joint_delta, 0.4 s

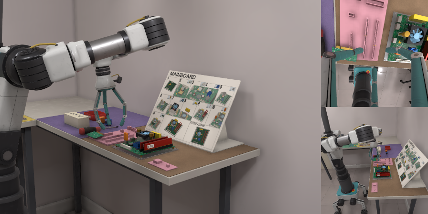R joints 114 26 -108 108 -83 82 14, 456 -35 79, 7 -12 -99, -42 -90 8, 70, tips 0 -41 200, 36 21 200, -36 21 200. Torso joints 270. Base. Camera -540 -1380 510, 67 71 -21, 73 -69 0

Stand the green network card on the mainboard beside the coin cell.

R484409507466487522208501t500500500i500500500m500500500 T501 B500500500
